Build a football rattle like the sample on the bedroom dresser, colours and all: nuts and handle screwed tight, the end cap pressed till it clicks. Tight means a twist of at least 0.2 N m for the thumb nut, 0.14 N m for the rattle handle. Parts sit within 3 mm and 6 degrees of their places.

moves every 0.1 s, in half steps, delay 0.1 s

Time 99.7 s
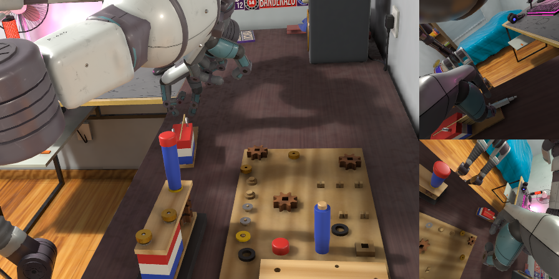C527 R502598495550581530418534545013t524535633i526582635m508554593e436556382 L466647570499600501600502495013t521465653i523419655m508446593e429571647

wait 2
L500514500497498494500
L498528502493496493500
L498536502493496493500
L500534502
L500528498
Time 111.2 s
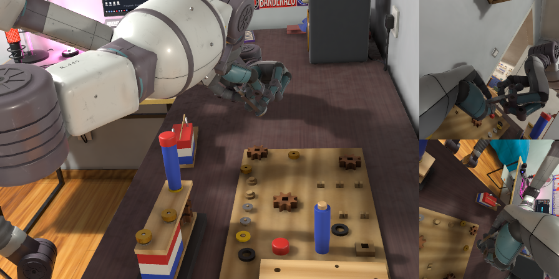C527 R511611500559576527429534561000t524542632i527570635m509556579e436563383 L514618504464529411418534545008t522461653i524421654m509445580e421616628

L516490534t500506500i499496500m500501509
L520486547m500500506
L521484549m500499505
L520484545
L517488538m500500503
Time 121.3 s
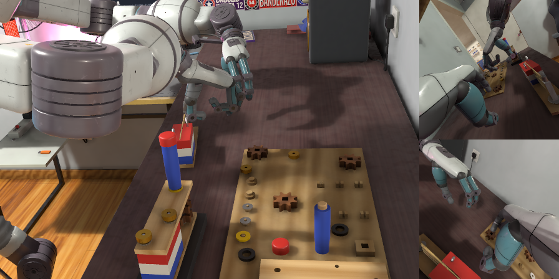C527 R494634524501600508598497520029t524524633i525592635m509554593e451562404 L506639569508591458483543589061t521482653i530402654m506401654e400598660

R570518374513474506500e423488395
R572516376513474506500e430482412
R570520376511474506500e439484429
R571518378511476506500e450484446
R569516383511476506500e463490462
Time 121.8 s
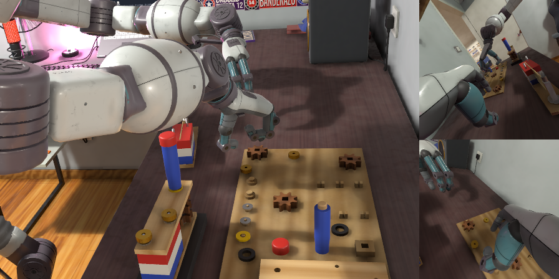C527 R511639494493599515591500542029t524524633i525592635m509554593e434559380 L506639569508591458483542589061t521482653i530402654m506401654e400598660

R566518387509478507500e473500474
R558528401509480505500e484520487
R549546417507482505500e491538495
R531562444505488503500e499544504
R516562473e506534509
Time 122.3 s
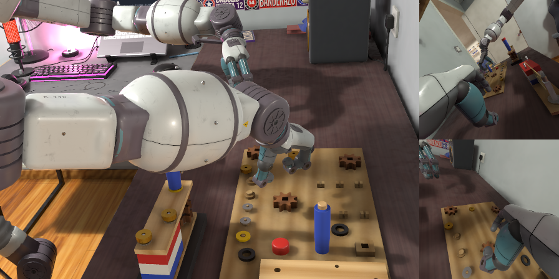C527 R525646469485597520582501557029t524524633i525592635m509554593e428561374 L506640569508591458483542589061t521482653i530402654m506401654e400598660

R503542495e503522508
R498522500e503510504
hold
hold
hold
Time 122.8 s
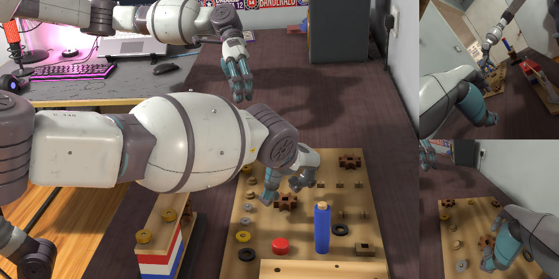C527 R526653467485597521581501558029t524524633i525592635m509554593e428566375 L506639569508591458483542589061t521482653i530402654m506401654e400598660

hold
R498516500
R498532498
R496536499
R500526498
R500514500
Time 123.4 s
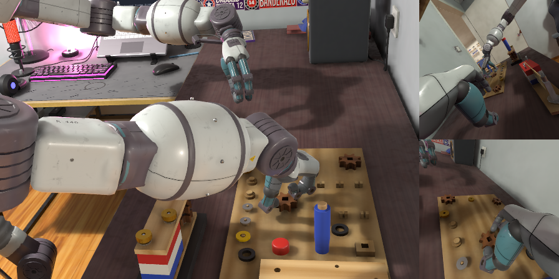C527 R525658467485597521582501558029t524524633i525592635m509554593e428568375 L506639569508591458483542589061t521482653i530402654m506401654e400598660

hold
hold
hold
hold
R500500500500498500500t500503500i500496500
Rt500504500i500495500
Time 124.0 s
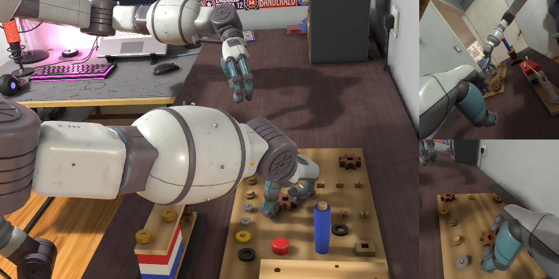C527 R525660467485597520581501558029t524524633i525592635m509554593e428569376 L506639569508591458483542589061t521482653i530402654m506401654e400598660

Rt500504500i500495500
Rt500504500i501495500
Rt500499500i500499500
Rt500502500i500497499m500500499
R500500500t500504499i501495498m500499496
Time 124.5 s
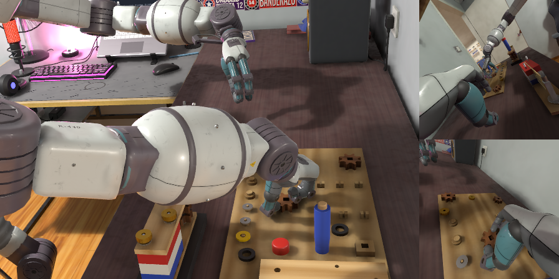C527 R525660467485597520581501559024t524527633i525587636m509554593e428569376 L506639569508591458483542589061t521482653i530402654m506401654e400598660

Rt500505499i501495498
Rm500500496
R500498500t500507498i501493498m500500496
R500486500m500500496
R499470504m500500496
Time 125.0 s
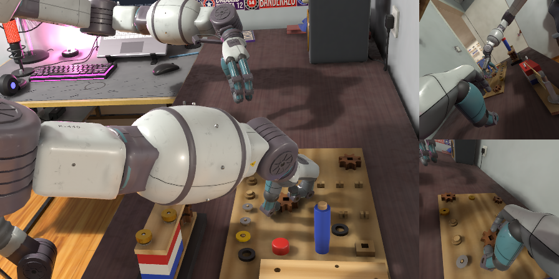C527 R525660467484597520581501559022t524528634i525587635m509554587e428569376 L506639569508591458483542589061t521482653i530402654m506401654e400598660

R491448520m500500496e499468492
R478438540m500500496e501458494
R461442571500498500500m500500496e509462503
R447454594t500507498i501493498m500501497e514470510
R439464608500496500500e521472517
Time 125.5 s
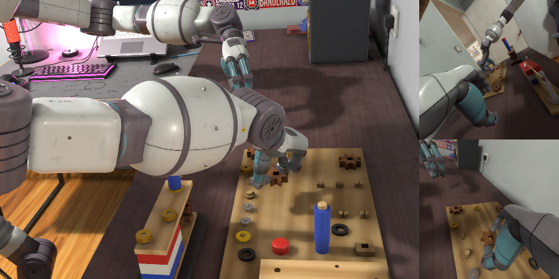C527 R520647477485597520581500559022t524528634i525587635m509554581e428562375 L506639569508591458483543589061t521482653i530402654m506401654e400598660

R440464610
R440464610500496502500m500501499
R440464610e532486533
R438464610500496502500e535486539
R440464610e538486544
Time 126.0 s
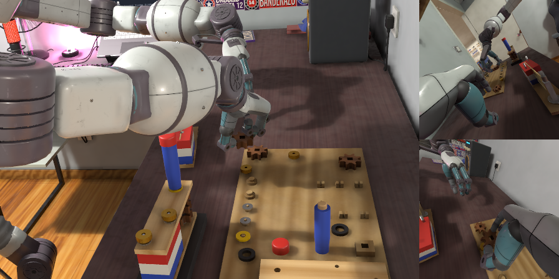C527 R504638504484597520579501561023t524528634i525587635m509556579e435557381 L506639569508591458483542589061t521482653i530402654m506401654e400598660

R440464610502496500500e538490546
R438466610502496500500e542494554
R438464610500496500500e545492561
R440464610500496502500e546494567
R442464609e545494573
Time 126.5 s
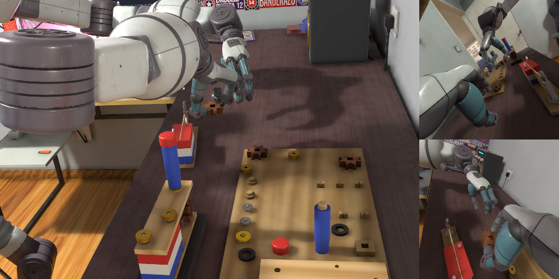C527 R489629532483597520578501563023t524528634i525587635m509556579e445555394 L506639569508591458483542589061t521482653i530402654m506401654e400598660

R439464608500496500500e544496578
R439472608e543500584
R442488601e541504584
R455518583502498500500
R467550558
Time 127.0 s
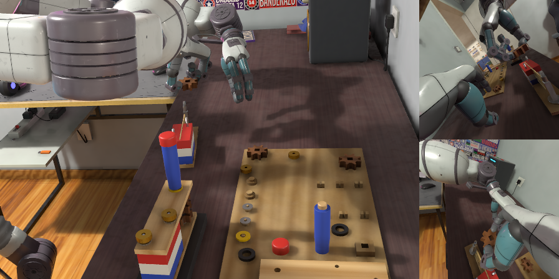C527 R474623558483597519576501565023t524528634i525587635m509556579e456554414 L506639569508591458483542589061t521482653i530402654m506401654e400598660

R483564529
R493558509
R500534500
Re500500502
R500500500t501508497
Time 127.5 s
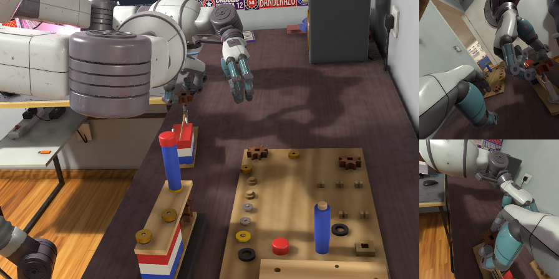C527 R471635564482596520576501565023t524528634i525587635m509556579e458564421 L506639568508591458483542589061t521482653i530402654m506401654e400598660

hold
hold
hold
hold
hold
R498502502489502496500
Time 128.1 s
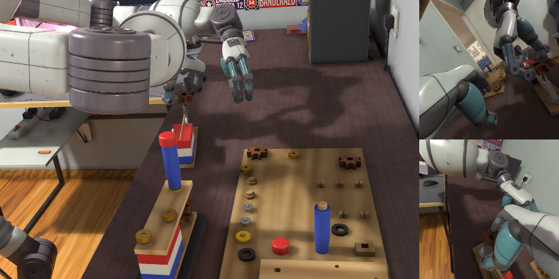C527 R471635564483596520576500565023t525528634i525587635m509556579e458563421 L506639569508591458483542589061t521482653i530402654m506401654e400598660

R498506502481502493500
R499518504483502493500
R500530502
R500538500
R500534500
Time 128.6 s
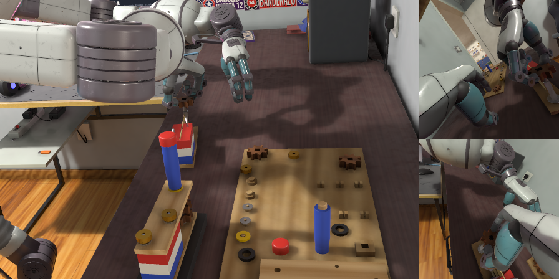C527 R471640564486599511577504564023t525528634i525587635m509556579e460562427 L506640569508591458483543589061t521482653i530402654m506401654e400598660

R498530500
R498522500
R500512500
hold
hold
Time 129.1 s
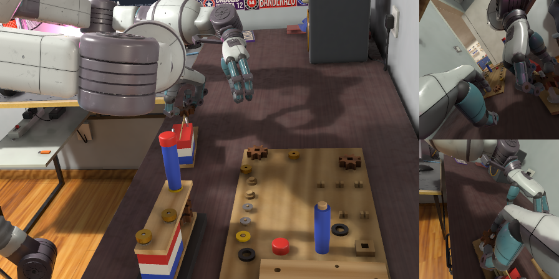C527 R471645564487599511577504564023t525528634i525587635m509556579e460567427 L506639569508591458483542589061t521482653i530402654m506401654e400598660

hold
hold
R500522500e499508504
R500542500e497522507
R498558500e497532507
R500556500
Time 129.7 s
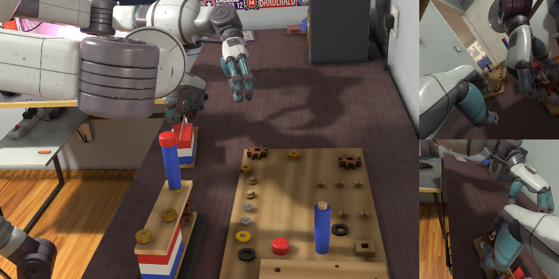C527 R471650564487599510577504564023t525528634i525587635m509556579e459568428 L506639569508591458483542589061t521482653i530402654m506401654e400598660

R500544500
R500530500
R500516500
hold
hold
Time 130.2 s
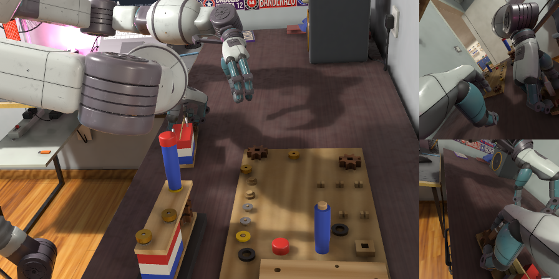C527 R471659564487599511577503564023t525528634i525587635m509556579e458575429 L506639569508591458483542589061t521482653i530402654m506401654e400598660

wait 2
Rt500504498i501496499
R500502500498498500500t499500500i500499500
Rt500499500i500501500
R500498500500500500500
R500486500t500498500i500502500
R500474500t500498500
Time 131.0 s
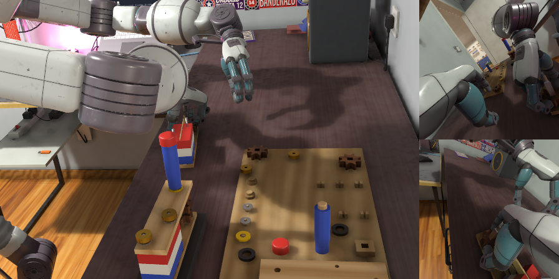C527 R471659564487599510577504564024t525527634i525588635m509556579e459575429 L506640569508591458483542589061t521482653i530402654m506401654e400598660

R500476500t500495502i499506501m500500501
Rt499496501m500499506
Ri499504501m500498509
Rm500498509
Rm500500507
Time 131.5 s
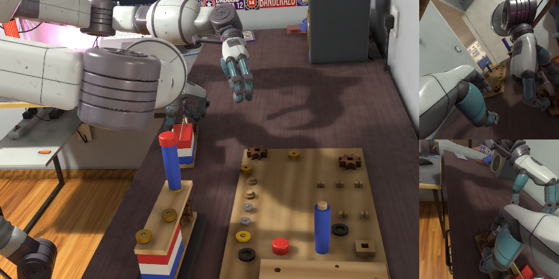C527 R470655564487599510577504564031t524522635i524594636m509554586e459573428 L506639569508591458483542589061t521482653i530402654m506401654e400598660

R500484498t500504499i501496499m500501506e502482500
R500454498i500497499e506462497
R503416493t500509498i501491498m500500499e506440489
R504390485t500501499i500499499m500500501e503426479
R509372470t500502499i501495498m500500499e496410462
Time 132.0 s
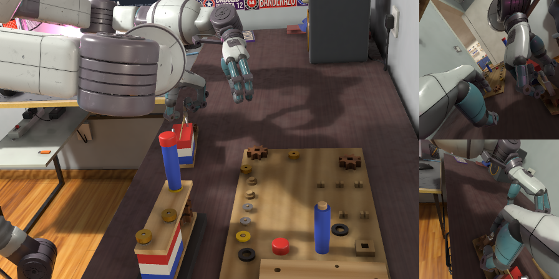C527 R471644563487599511577503564023t524528633i525588635m509554591e459567427 L506640569508591458483542589061t521482653i530402654m506401654e400598660

R512370451498498498500t500498500i500503500m500500502e487408447
R516386428498496498500e475418427
R523402407498494498500e462428409
R528426388498494498500e448444395
R529446375497494496500e436460385
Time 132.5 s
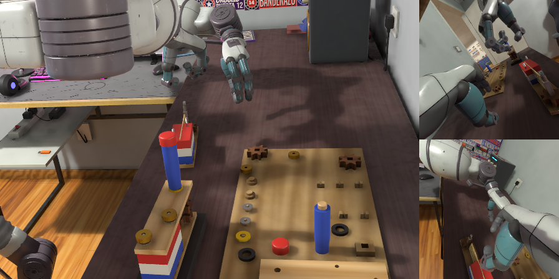C527 R475616546489599509575502566025t524527633i525590635m509554593e455546412 L506640569508591458483543589061t521482653i530402654m506401654e400598660

R532466369497494496500e430476388
R530488365497494496500e425490391
R534496364497496496500e419496396
R534502364497496496500e417498405
R531510363497494496500e416508413
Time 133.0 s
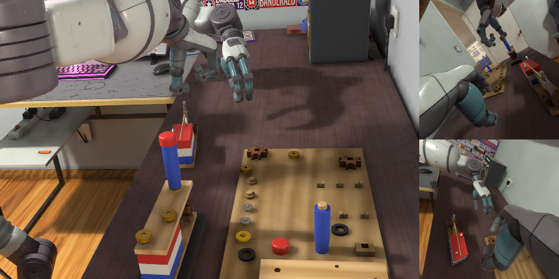C527 R483610514493599507572500569025t524527633i525590635m509554593e438541384 L506639569508590458483543589061t521482653i530402654m506401654e400598660

R530510365497494496500e415510419
R532506365497494496500e414510425
R532506365497496496500e418508437
R532508365497496494500e419512443
R532506365497494494500e420512447
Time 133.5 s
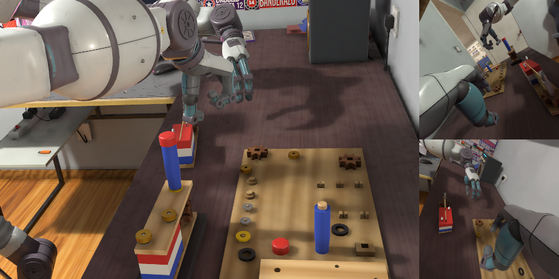C527 R491612480497600505569498573025t524527633i525590635m509554593e416543364 L506640569508591458483542589061t521482653i530402654m506401654e400598660

R532510367497494494500e428514456
R531520371497496496500e435518462
R530530381497496496500e447518473
R526546390497496496500e458520479
R521564407497496496500e469520485
